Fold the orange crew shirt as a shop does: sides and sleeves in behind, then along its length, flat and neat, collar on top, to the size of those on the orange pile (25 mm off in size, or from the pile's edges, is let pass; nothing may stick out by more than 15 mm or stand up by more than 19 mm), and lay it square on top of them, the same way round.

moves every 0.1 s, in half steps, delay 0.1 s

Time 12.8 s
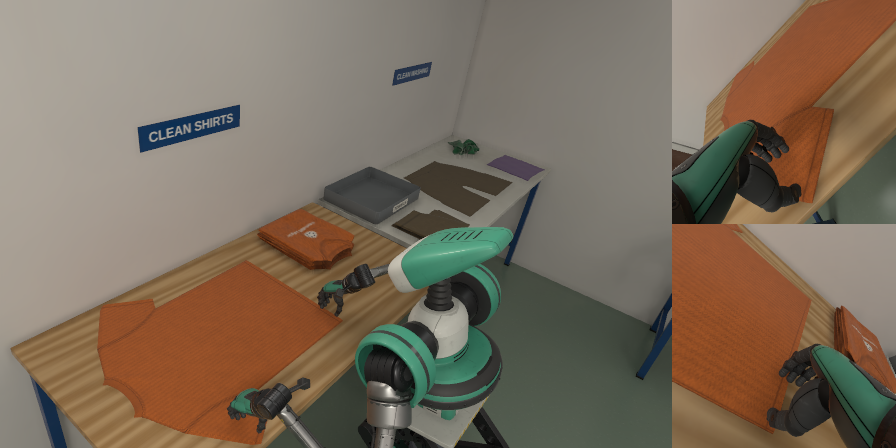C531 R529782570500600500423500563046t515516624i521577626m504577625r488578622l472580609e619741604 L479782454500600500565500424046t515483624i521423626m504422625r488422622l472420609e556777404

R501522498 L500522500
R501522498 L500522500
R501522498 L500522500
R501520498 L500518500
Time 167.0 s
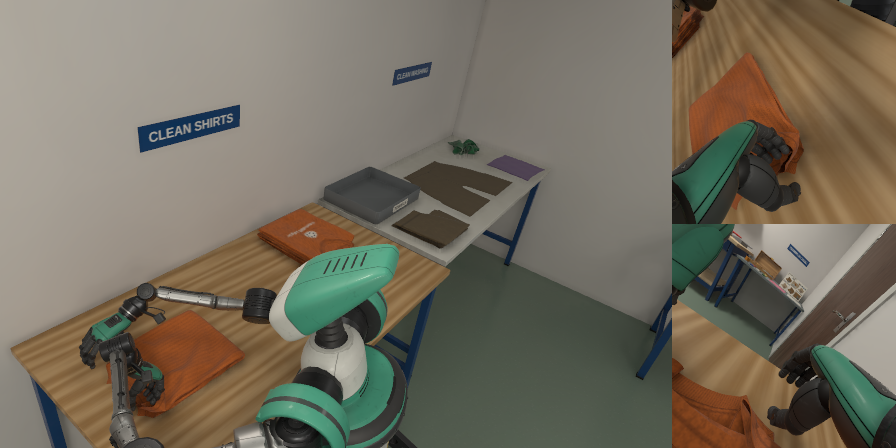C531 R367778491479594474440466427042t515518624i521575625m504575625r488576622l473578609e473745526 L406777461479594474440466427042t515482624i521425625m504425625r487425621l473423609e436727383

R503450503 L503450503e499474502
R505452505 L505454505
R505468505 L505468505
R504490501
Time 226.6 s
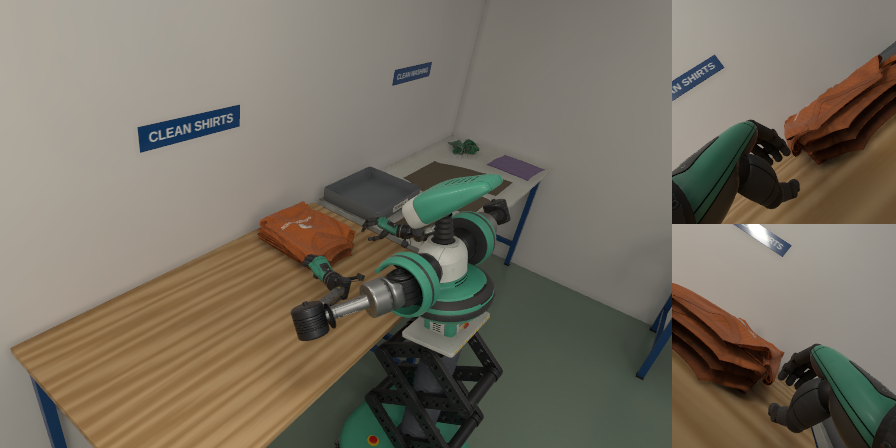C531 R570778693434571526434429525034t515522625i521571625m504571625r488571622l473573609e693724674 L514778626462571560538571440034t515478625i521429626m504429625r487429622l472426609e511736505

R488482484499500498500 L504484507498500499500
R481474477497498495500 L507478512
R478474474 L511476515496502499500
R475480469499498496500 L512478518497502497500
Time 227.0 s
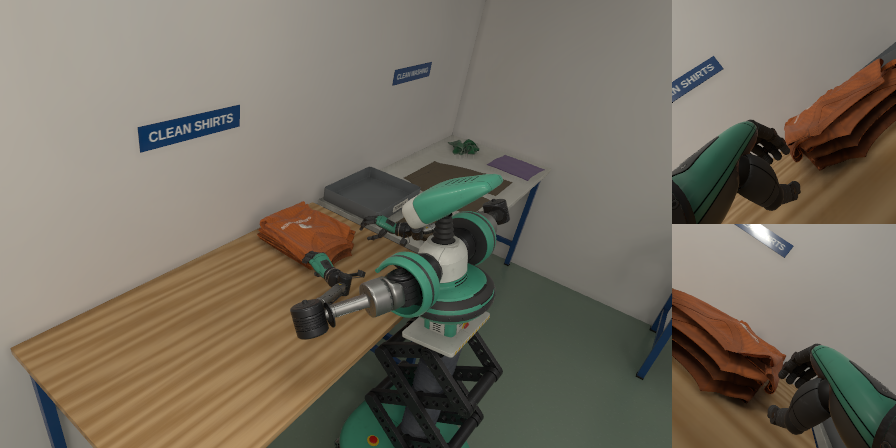C531 R567774690435572525432431526039t515520625i521574625m504574626r488574622l473576609e693724674 L515775627462571559538570440039t515480625i521426626m504426625r487426622l472424609e510736506

R470488465499498496500 L513482520497502497500e490490524
R466492462499498496500 L514486524497502497500
R463496459497498497500 L515488529496502499500
R461498459497498497500 L515490531496502499500
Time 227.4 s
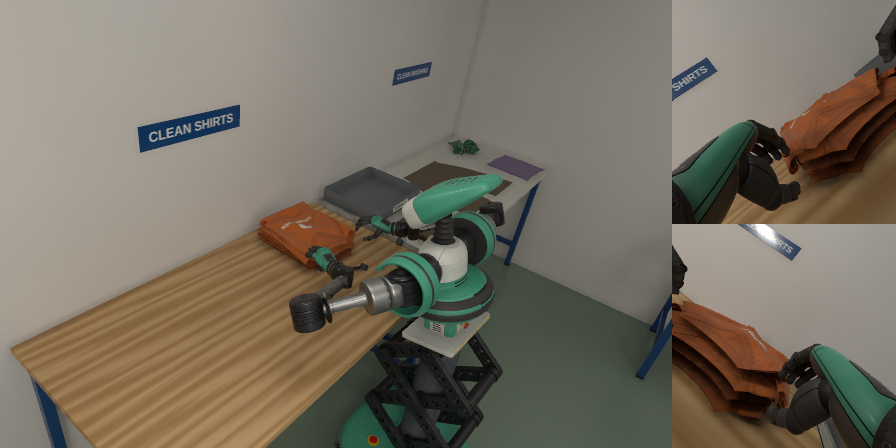C531 R561772683437574523430433525040t515519625i521574625m504574626r488574622l473576609e690728675 L518772632465574558539567437039t515481625i521426626m504426625r487426622l472424609e508734511

R461498459499498496500 L515492531497502497500
R464498462 L515494531
R467498467499498498500e466524512 L513496528498500499500
R472498472 L510498523496500499500
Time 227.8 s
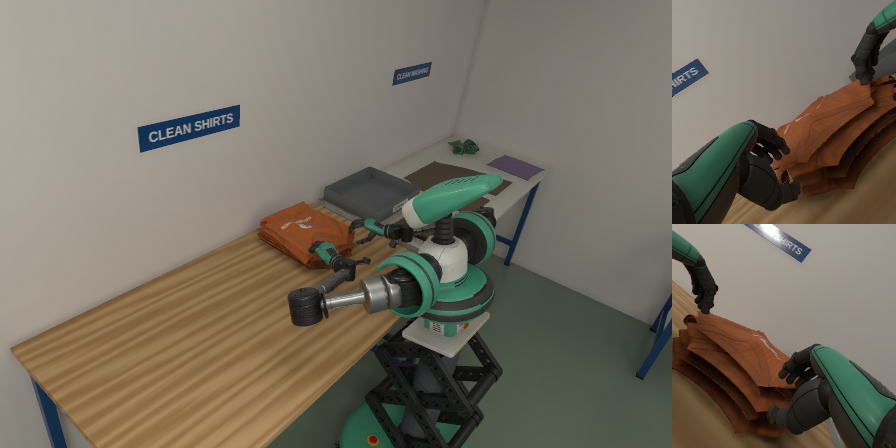C531 R554772675439576522428435525040t515519625i521574625m504574626r488574622l473576609e684736678 L521771638466575556539566435039t515481625i521426626m504426625r487426622l472424609e507735518

R475498477501500498500 L509498521
R486500484
L503498505
hold
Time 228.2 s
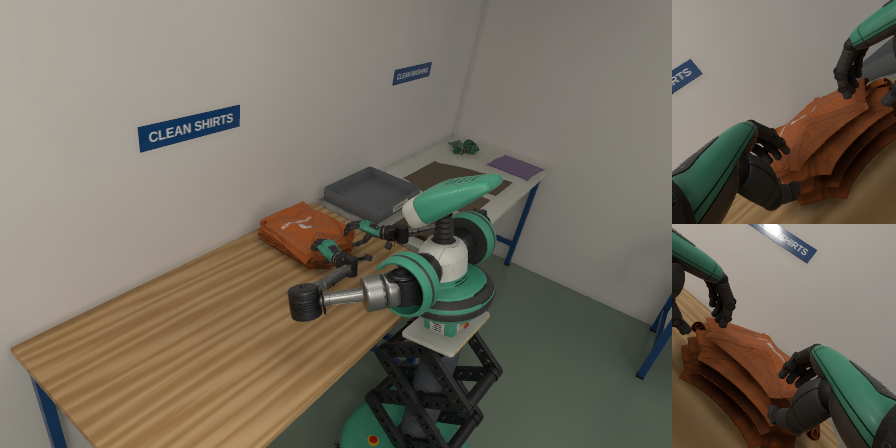C531 R550772671440577522428436525040t515519625i521574625m504574626r488574622l473576609e678740679 L522771641467577555539564434039t515481625i521426626m504426625r487426622l472424609e506735523

hold
hold
R498504501 L501502504
R494508500 L502504509
R492510500 L503504513
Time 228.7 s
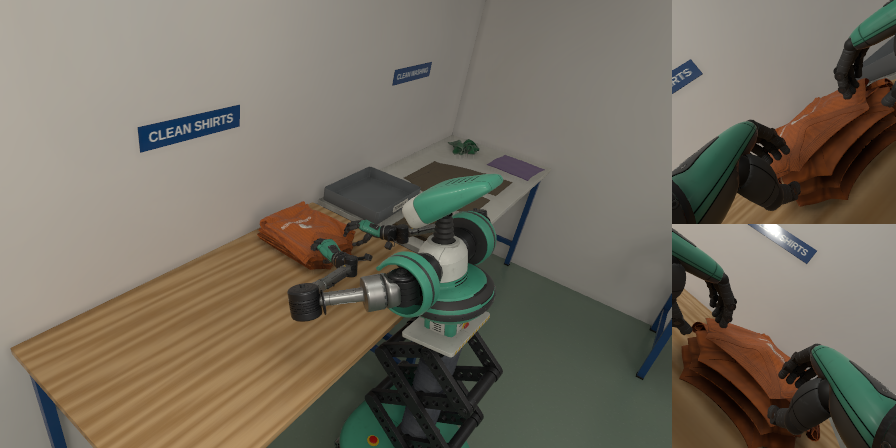C531 R550772671439576522428436525040t515519625i521574625m504574626r488574622l473576609e678740679 L522771641467577555539564434039t515481625i521426626m504426625r487426622l472424609e506735524

R491512502 L502504515
R489512503 L502504515
R485514502 L500506516
R482510506 L495504517
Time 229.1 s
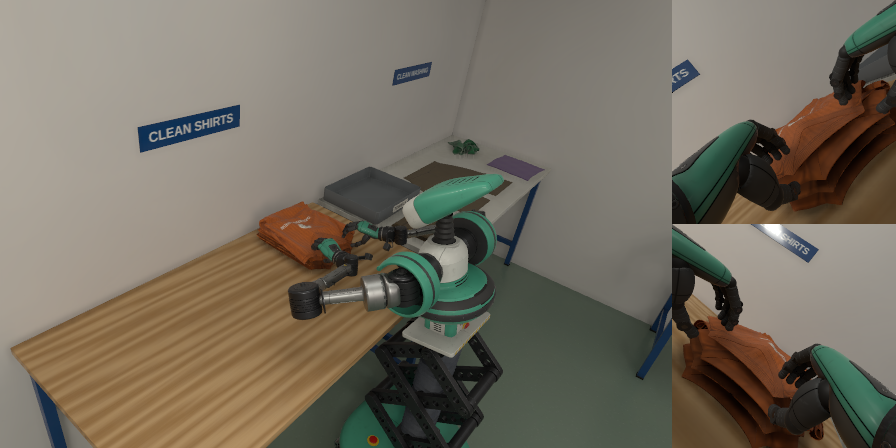C531 R548774671439577522428436525038t515521624i521574625m504574626r488574622l473576609e676742680 L523771644467576555539564434039t515481625i521426626m504426625r487426622l472424609e506736527

R481508508t500498500 L495502517
R481502508 L492500516
R481502508 L492500516e497494512
R481500508 L490500516e497492512
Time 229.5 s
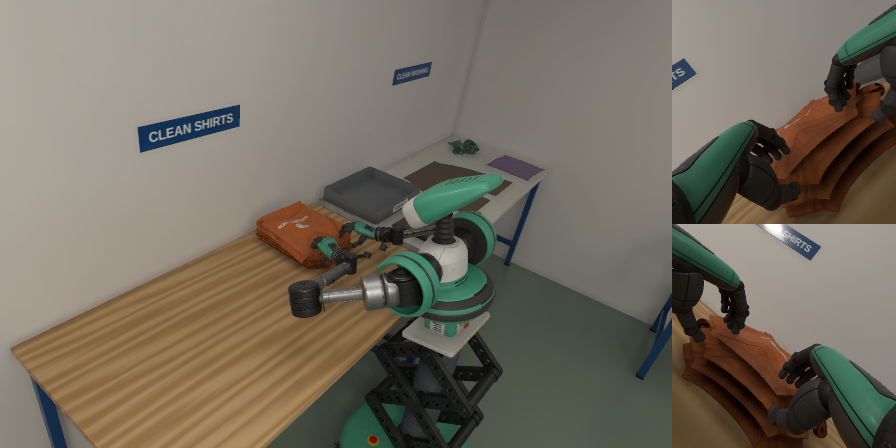C531 R545775672440577522428436525040t515519624i521574625m504574626r488574622l473576609e673744680 L522772648467577555539564434040t515481625i521426626m504426625r487426622l472424609e506737530

R481500510 L488502515
R483500510 L486500513
R483500508 L489500512
R486500507t502501501 L489500510
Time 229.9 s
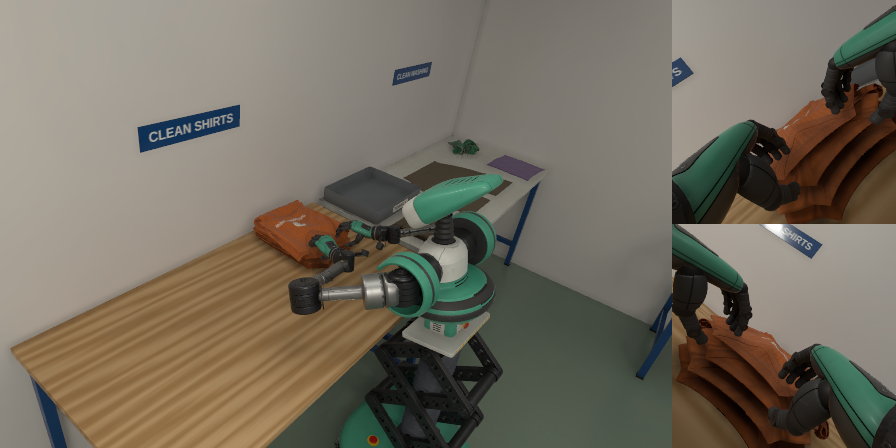C531 R541775674440577522427436525041t514518624i521574625m504574626r488574622l473576609e670745680 L520772650467577555539564434040t514481624i521426626m504426625r487426622l472424609e506736532

R488500507t502502501 L491500510t501499500
hold
Rt501503500 L497502503
hold
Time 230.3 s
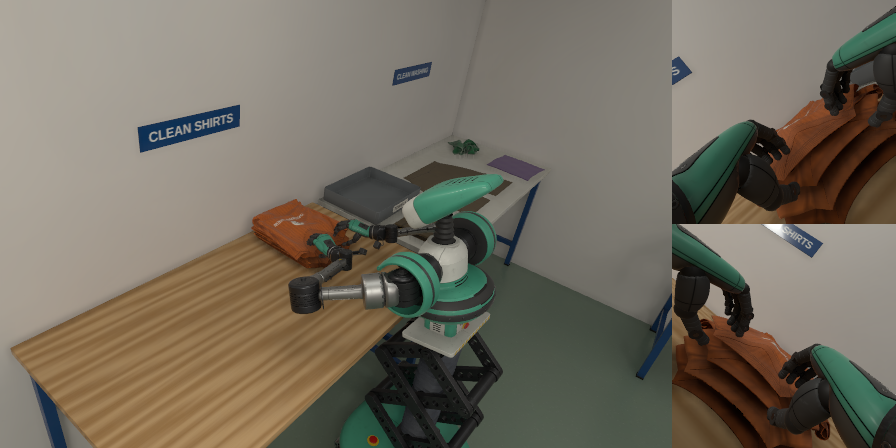C531 R539775675440577522428436525041t515518625i521574625m504574626r488574622l473576609e668746681 L518772652467577555539564434040t514481624i521426626m504426625r487426622l472424609e506736532

Rt501503499 Lt502499500
hold
Rt501503499
Lt501500500
R498500501
Lt501501500
hold
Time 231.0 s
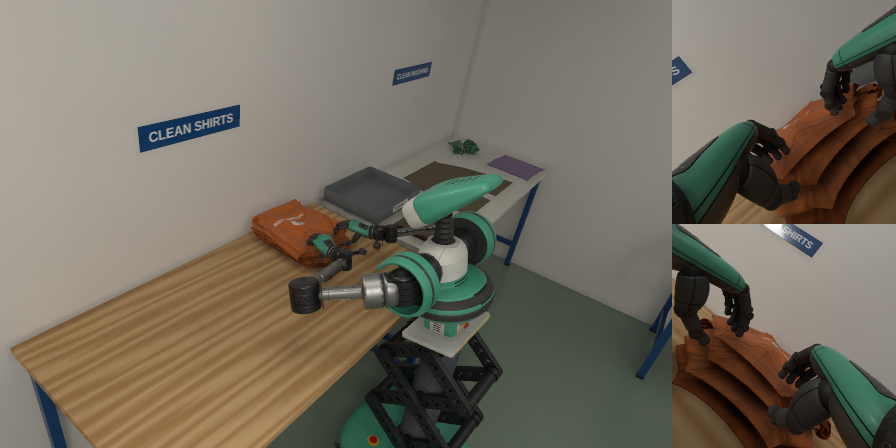C531 R539775675439577522428436525039t515520624i521574625m504574626r488574622l473576609e668746681 L518772652467577555539564434038t515479624i521426626m504426625r487426622l472424609e506736532

hold
R505498497t501500500i500502500m500502500r500502500l500502500 L503498497t501503501i500499500m500499500r500498500l500499500
R510494494t501497500i500504500m500504500r500504500l500504500 L507496489t501506501i500496500m500496500r500496500l500496500
R514494493t500496500 L510494486t501506500
R516492494 L510492484t500502500
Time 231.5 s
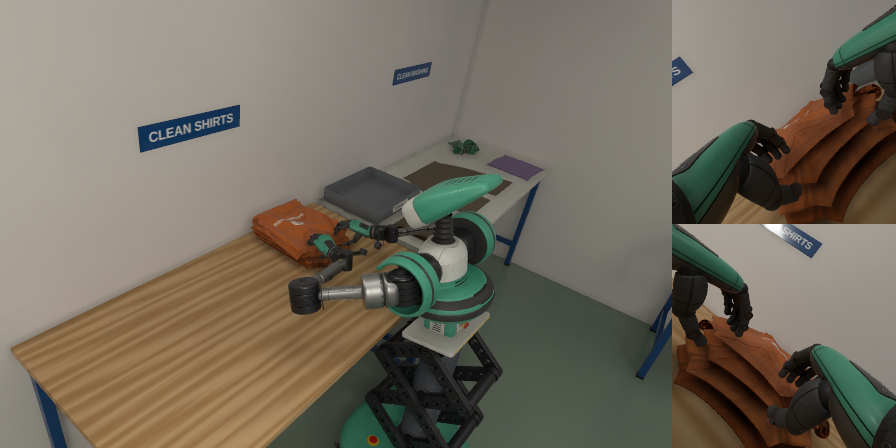C531 R540775674439577522428436525043t516519624i521577625m504577626r488577622l473579609e669746680 L519772651467577555539564434045t516484625i521423626m504424625r487423622l472421609e506736532

R517494498t499498500 L506494483t499500500
R518494503 L503496482t499499500
R517498506 L500498484
R519498513 L496498483
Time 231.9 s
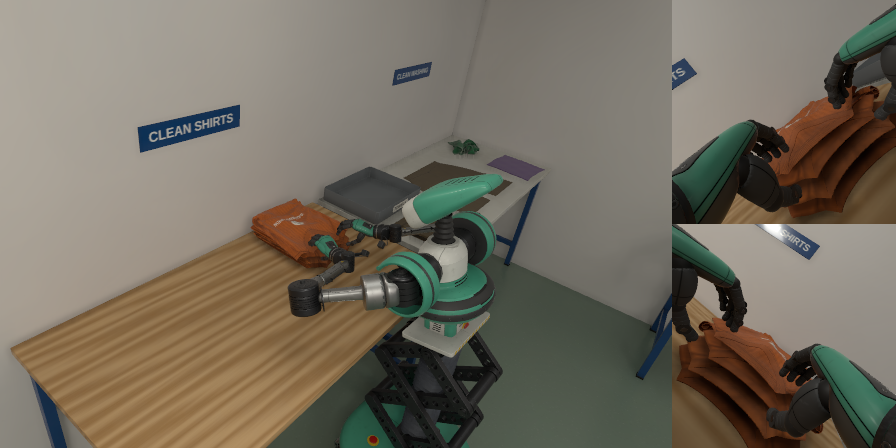C531 R544773674439576522428436525047t515516624i521578625m504578626r488578622l473580609e672744680 L520771648467576555539564434047t515485625i521422626m504422625r487422622l472420609e506736529

R523500524 L489498479
R530498535 L486498476e500488469
R536498543 L480498472e499486463
R542498546 L481498470e502488461
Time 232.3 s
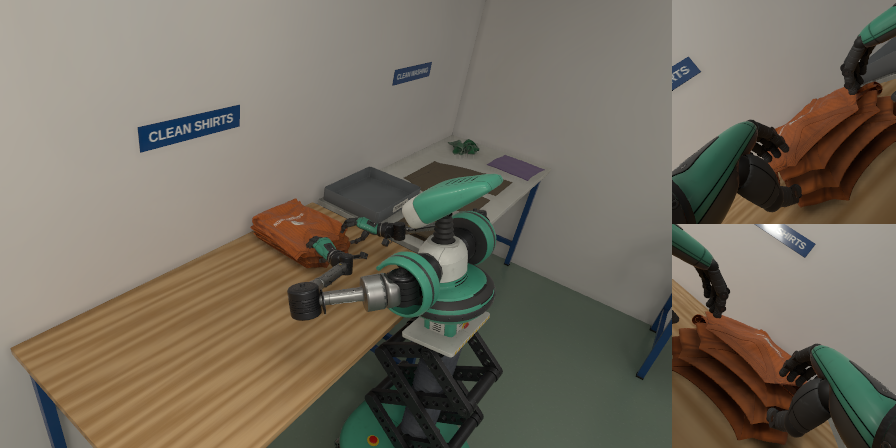C531 R549773680439577522428436525047t515516624i521578625m504578626r488578622l473580609e677740680 L518770643467577555539564434047t515484625i521422626m504422625r487422622l472420609e506735524

R542500546 L479500470e503492457
R538498545 L480500472e505492464
R529500539 L481500478
R518500534 L481500487
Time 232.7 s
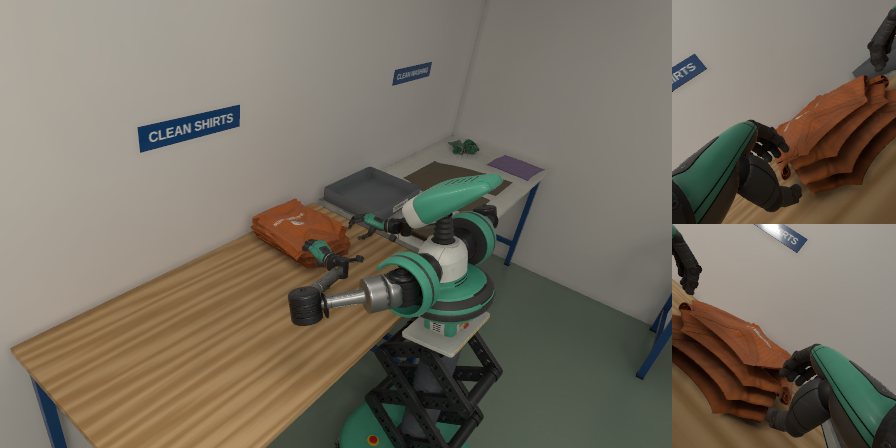C531 R557773689440577522428436525047t515516624i521578625m504578626r488578622l473580609e685733678 L514770637467576555539564434047t515484625i521422626m504422625r487422622l472420609e506733516

R504502534 L473502499
R490502539 L466504510
R480502538 L462504517
R476504535499500502500 L464504520
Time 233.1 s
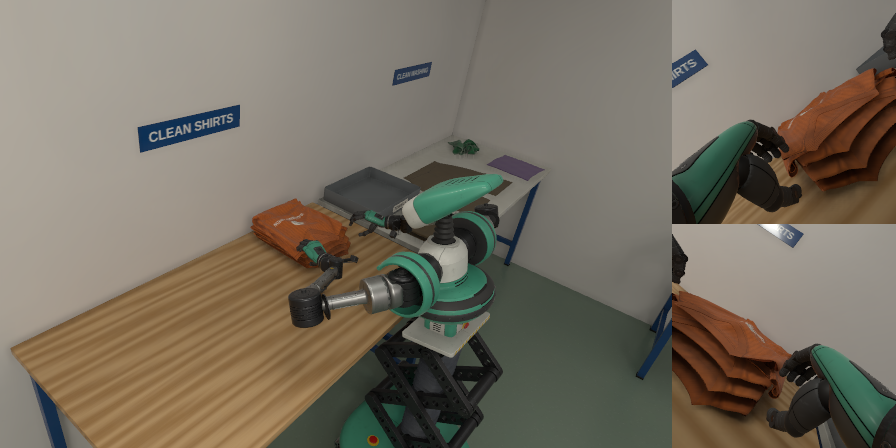C531 R557774696440577522427436525047t515516624i521578625m504578626r488578622l473580609e686732677 L508771638467577555539564434047t515484625i521422626m504422625r487422622l472420609e507732514

R478502527 L470504519
R480500520 L477502517
R482500514 L481502516
R482504512 L486502515
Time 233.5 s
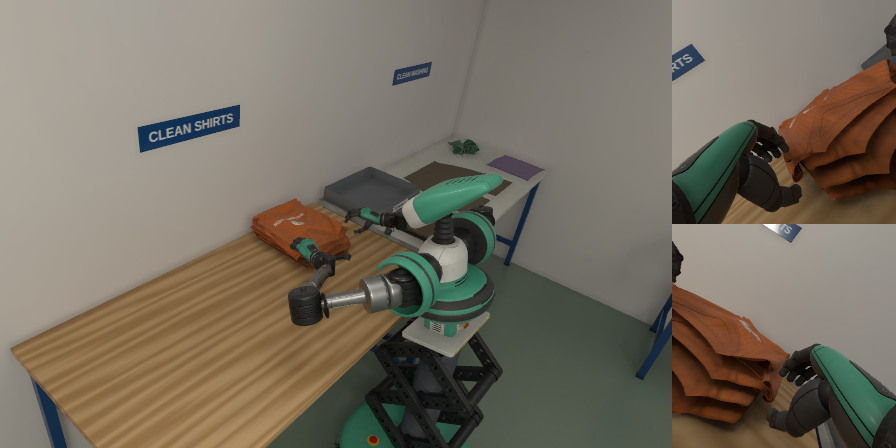C531 R552775701439576521428435525047t515516624i521578625m504578626r488578622l473580609e682735679 L502772641467577555539564434047t515484625i521422626m504422625r487422622l472420609e507732516

R483502510 L488502513e496496514
R483502508 L490502514
L494500509
hold
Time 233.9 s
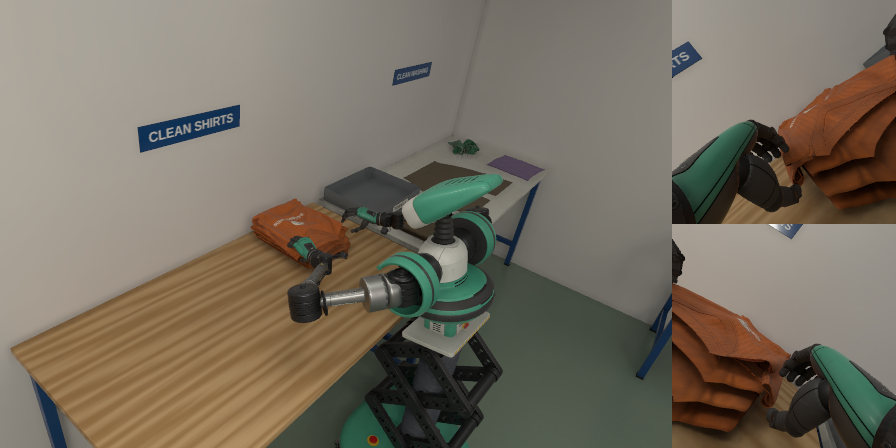C531 R549775703439576521428435525047t515516624i521578625m504578626r488578622l473580609e679737680 L500773645467577555539564434047t515484625i521422626m504422625r487422622l472420609e506732519

hold
hold
hold
hold
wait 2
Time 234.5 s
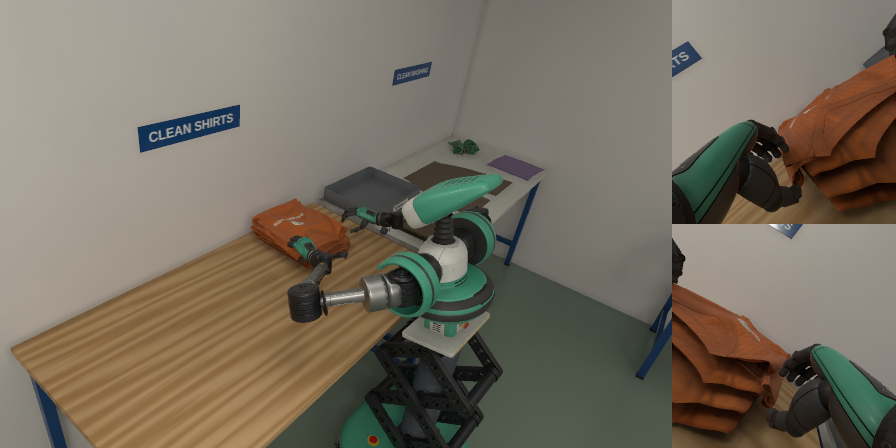C531 R549775703439576522428435525047t515516624i521578625m504578626r488578622l473580609e678738680 L500772645467577555539564434047t515484625i521422626m504422625r487422622l472420609e506732519

hold
R499498502t500494500i500505500m500505500r500506500l500506500 L499498502t500505500i500495500m500495500r500495500l501497500
R496496501t500489500i500510500m500510500r500510500l500510500 L497498505t500510500i500490500m500490500r500489500l501492500
R493494502 L496496507
R491494502 L496496507
R491494502l500501500 L498496508m500498500
